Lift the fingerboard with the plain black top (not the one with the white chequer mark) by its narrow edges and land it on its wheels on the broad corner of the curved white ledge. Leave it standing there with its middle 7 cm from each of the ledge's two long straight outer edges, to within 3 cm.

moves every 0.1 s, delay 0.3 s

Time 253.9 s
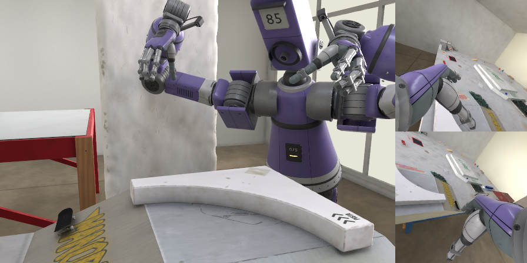C511 R475502488500600500452500412096t515488623i521606624m504606625r487607622e463505559 L555501404421553468465504593096t515512623i521394624m504394625r487393622e647507417

hold
Rm500498500
Ri498500500m500481499r500489501
Ri496500500m500456485r500458494
Ri495500500m502444462r502436467
Rm502458456r503448447
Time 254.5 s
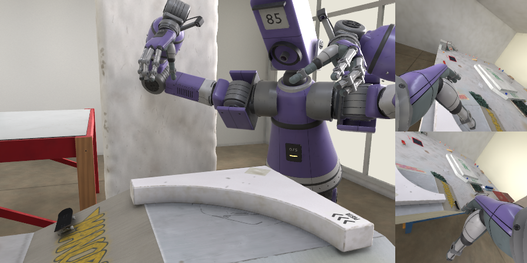C511 R475502488500600500452500412096t515488623i521606624m504601625r487604622e463505559 L555501404421553468465504593096t515512623i521394624m504394625r487393622e647507417

Ri498500500m502482468r502477457
Rr501496478
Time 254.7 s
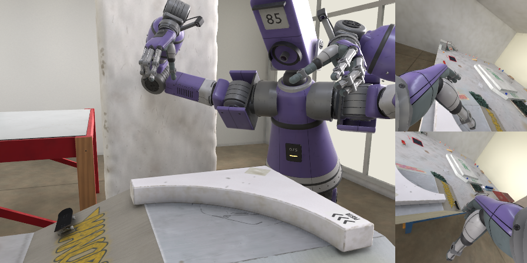C511 R475502488500600500452500412081t515488623i517606624m504562610r488564614e463505559 L555501404421553468465504593096t515512623i521394624m504394625r487393622e647507417

Rm500499494r500499493
Ri500499500m500500496r500500495
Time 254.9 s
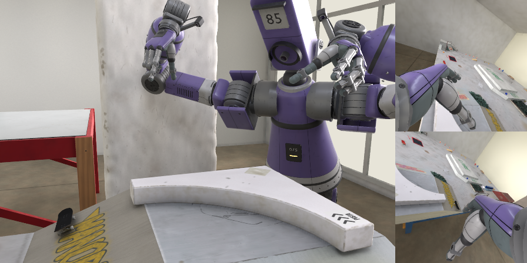C511 R475502488500600500452500412071t515488623i516604624m506544582r490540575e463505559 L555501404421553468465504593096t515512623i521394624m504394625r487393622e647507417

R497502497500501499500t500506501i499494501
R493506493500503498500t500511501i499489501m500500498r500501498
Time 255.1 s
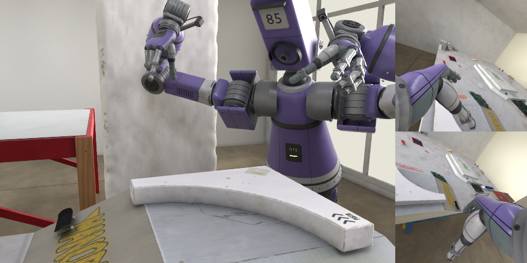C511 R475502488500600500452500412072t515488623i516605624m506544578r490539570e463505559 L555501404421553468465504593096t515512623i521394624m504394625r487393622e647507417

R488510488499504497500t500512501i500485501
R483514484498506496500t500513500i500486500
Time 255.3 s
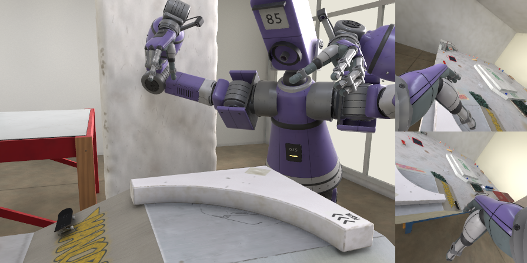C511 R475502488500600500451500413069t515489623i515603624m506544575r490540567e463505559 L555501404421553468465504593096t515512623i521394624m504394625r487393622e647507417

R478518480498508495500t500513500i500487500
R474521475498510494500t500513500i500489500
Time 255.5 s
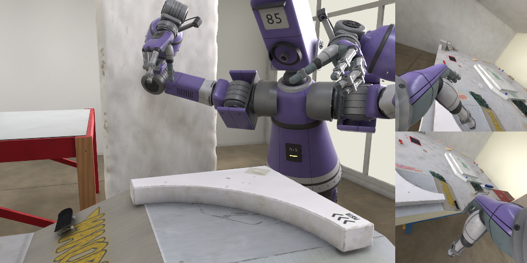C511 R473504485503600500449501414056t515498624i515594625m506544574r490540566e463506559 L555501404421553468465504593096t515512623i521394624m504394625r487393622e647507417

R470524471498512493500t500506500i500494500
R468526469498513492500t500505500i500496500
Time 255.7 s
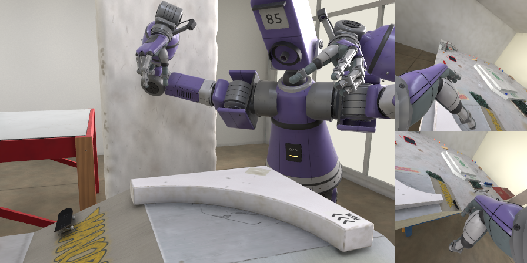C511 R468508481506600498444502417044t515505624i515585625m506544574r490540566e463507558 L555501404421553468465504593096t515512623i521394624m504394625r487393622e647507417

R468527469498512492500t500503500
R468527468497512493500t500503500
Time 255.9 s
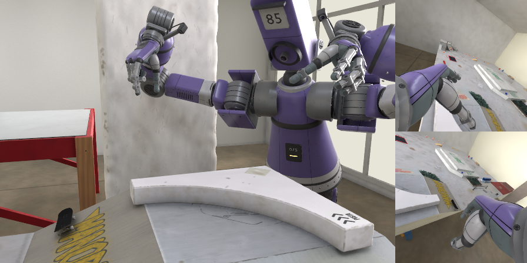C511 R462513475512599496437504422035t515512624i515579625m506544574r490540566e462508556 L555501404421553468465504593096t515512623i521394624m504394625r487393622e647507417

R468526469497513493500t500502500i500496500
R468526469497513493500t500508499i501490499m500500498r500500498
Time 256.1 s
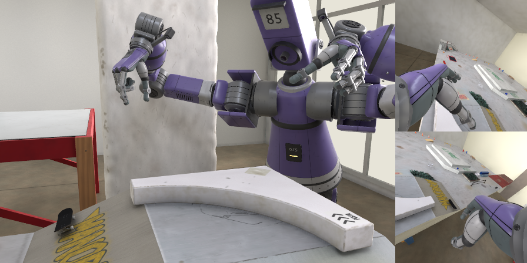C511 R457518469517598494432507427033t515513624i515578625m506544574r490540566e461509555 L555501404421553468465504593096t515512623i521394624m504394625r487393622e647507417

R469526469497512493500t500502500i500498500m501500500r500500499
R468526469497512492500t500499500i500504500m500500501r500500501
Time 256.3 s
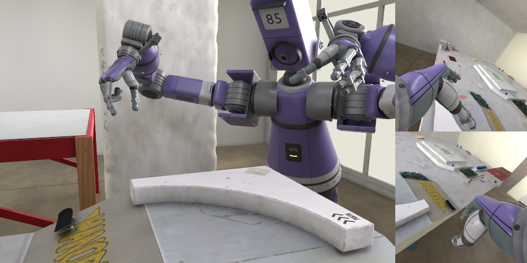C511 R450523462521597491426510433031t515515624i515578625m506544574r490540566e460509551 L555501404421553468465504593096t515512623i521394624m504394625r487393622e647507417

R468527468497513492500r500500501
R469527469498513493500t500498500
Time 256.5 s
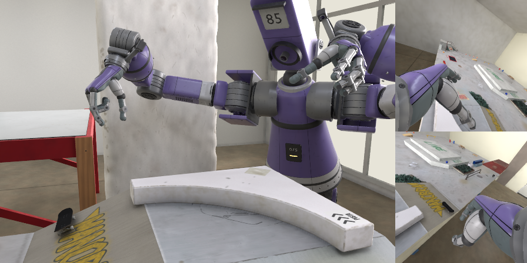C511 R442530454527595486420515442024t515519624i516571625m506543573r490540565e459510544 L555501404421553468465504593096t515512623i521394624m504394625r487393622e647507417

R471529469498513493500
R474532469497513492500
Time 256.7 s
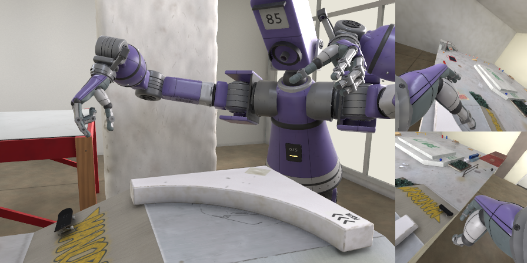C511 R437535449531593483417518448028t515517624i515576625m506543574r490540566e459511541 L555501404421553468465504593096t515512623i521394624m504394625r487393622e647507417

R479534471497512493500
R484536473497512493500
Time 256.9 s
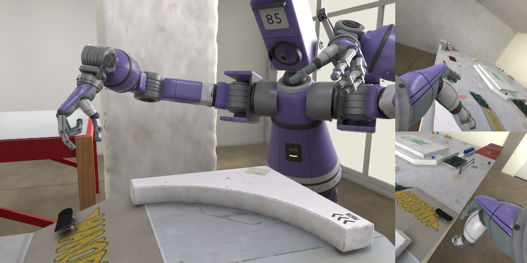C511 R430541442535591479413523456030t515516624i515578625m506543575r490540566e459512534 L555501404421553468465504593096t515512623i521394624m504394625r487393622e647507417

R490535477498510495500
R495531481499507497500
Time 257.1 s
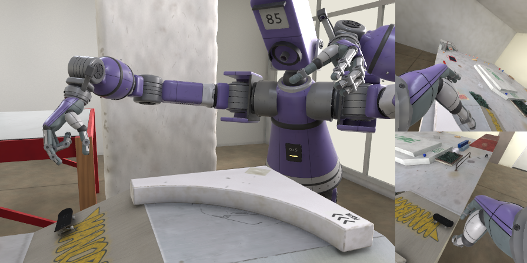C511 R424550433539588473411528465030t515516624i515578625m506543575r490540566e460515522 L555501404421553468465504593096t515512623i521394624m504394625r487393622e647507417

R499523487499503499500
R501517492
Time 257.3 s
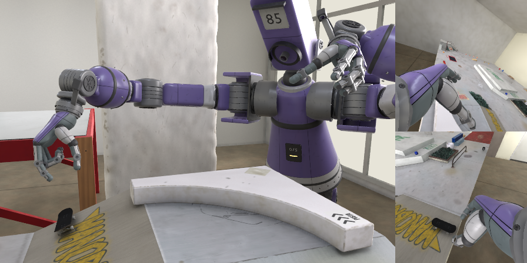C511 R422558428541586469410532472030t515516624i515578625m506543575r490540566e461518516 L555501404421553468465504593096t515512623i521394624m504394625r487393622e647507417

R500510495
R500506497
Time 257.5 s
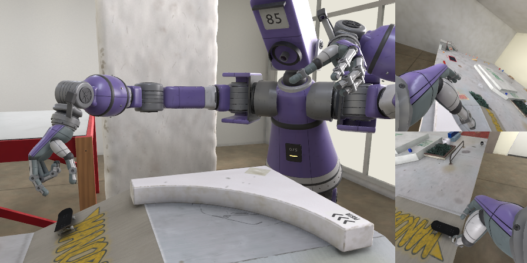C511 R421563425541585467409533474030t515516624i515578625m506543575r490540566e462520513 L555501404421553468465504593096t515512623i521394624m504394625r487393622e647507417

R500503498
R500501499
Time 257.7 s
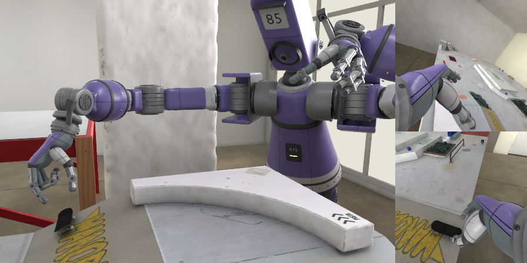C511 R421565424541585467409533474030t515516624i515578625m506543575r490540566e462521513 L555501404421553468465504593096t515512623i521394624m504394625r487393622e647507417

hold
hold
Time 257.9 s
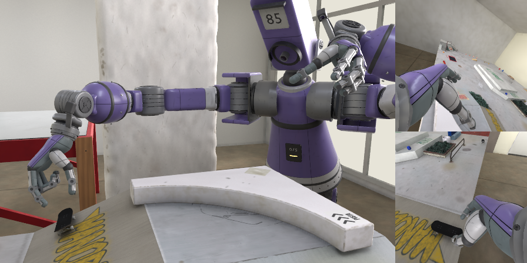C511 R421566424541585467409533474030t515516624i515578625m506543575r490540566e462522512 L555501404421553468465504593096t515512623i521394624m504394625r487393622e647507417

R502502496
R504505492
R506510488500500499500
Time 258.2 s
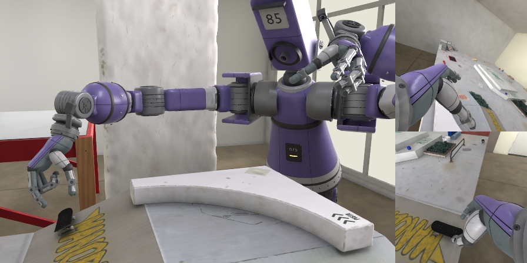C511 R421566423541585467409533474030t515516624i515578625m506543575r490540566e462522512 L555501404421553468465504593096t515512623i521394624m504394625r487393622e647507417

R508514486
R509516486
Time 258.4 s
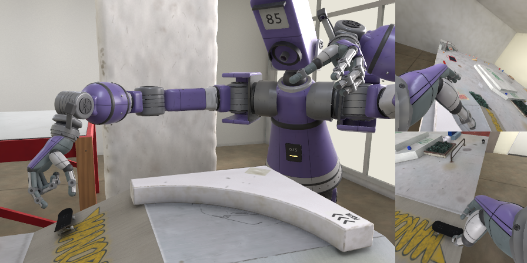C511 R422567422541585467409533474030t515516624i515578625m506543575r490540566e463522510 L555501404421553468465504593096t515512623i521394624m504394625r487393622e647507417

R508515490
R506512494
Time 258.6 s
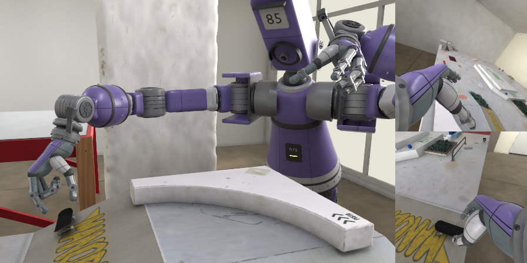C511 R424570419541585467410534474030t515516624i515578625m506543575r490540566e464523507 L555501404421553468465504593096t515512623i521394624m504394625r487393622e647507417

R504508497
R502505499
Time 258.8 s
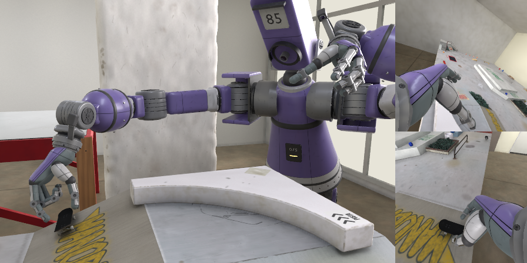C511 R426574416541585467410534474030t515516624i515578625m506543575r490540566e465525506 L555501404421553468465504593096t515512623i521394624m504394625r487393622e647507417

R501504500
R501502500
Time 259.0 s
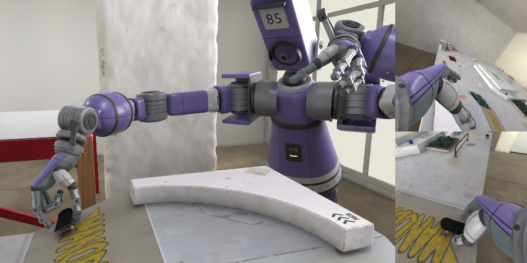C511 R427575416541585467410534474030t515516624i515578625m506543575r490540566e465525506 L555501404421553468465504593096t515512623i521394624m504394625r487393622e647507417

hold
hold
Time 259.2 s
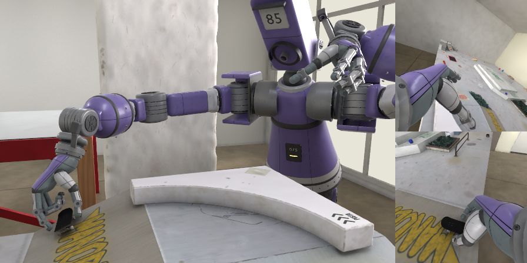C511 R427576416541585467410534474030t515516624i515578625m506543575r490540566e465526506 L555501404421553468465504593096t515512623i521394624m504394625r487393622e647507417

hold
Rt500506500i500495500
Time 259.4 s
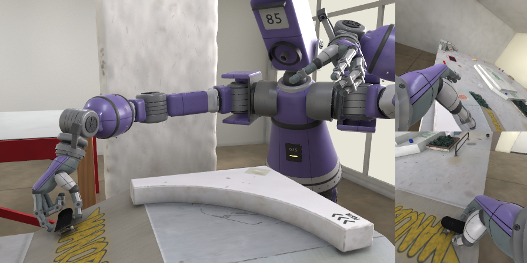C511 R427577416541585467410534474030t515516624i515578625m506543575r490540566e465526506 L555501404421553468465504593096t515512623i521394624m504394625r487393622e647507417

Rt500511500i500489500
Rt500504500i500497500m500500499r500500499
Ri499500500r501500500
Rt500503500i500497500
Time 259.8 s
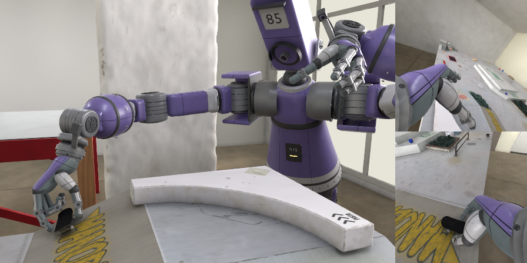C511 R427577416541585467410534474026t515518624i515576625m506543575r490540566e465526506 L555501404421553468465504593096t515512623i521394624m504394625r487393622e647507417

Rt500503500i500496500r500501500
Rt500504499i500495499m500500498r499500498
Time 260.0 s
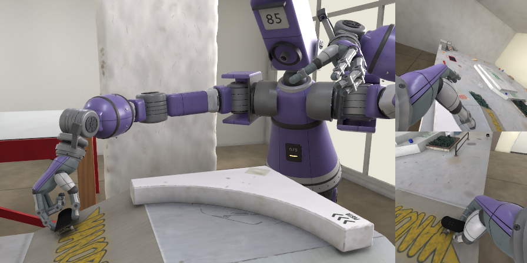C511 R427577416541585467410534474020t515523624i515572625m506543574r490540566e465526506 L555501404421553468465504593096t515512623i521394624m504394625r487393622e647507417

Rt500501500i500499500m500500501r499500500
Rt500504499i500496499m500500499r500500499
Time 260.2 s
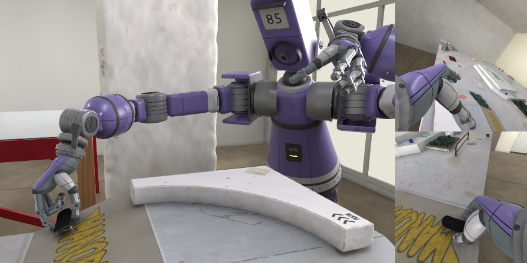C511 R427577416541585467410534474019t515523624i515571625m506543574r491540566e465526506 L555501404421553468465504593096t515512623i521394624m504394625r487393622e647507417

Rm500500498r500500498
Rm500500497r500500497
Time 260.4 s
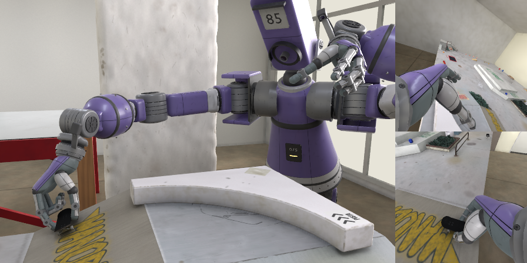C511 R427577416541585467410534474018t515524624i515570625m506543573r490540565e465526506 L555501404421553468465504593096t515512623i521394624m504394625r487393622e647507417

Rm500500497r500500497
Rm500500497
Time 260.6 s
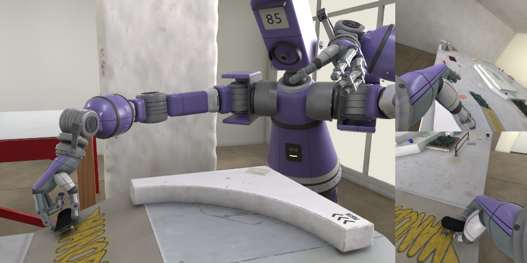C511 R427577416541585467410534474017t515524624i515570625m506543573r490540565e465526506 L555501404421553468465504593096t515512623i521394624m504394625r487393622e647507417

Rr500501498
hold
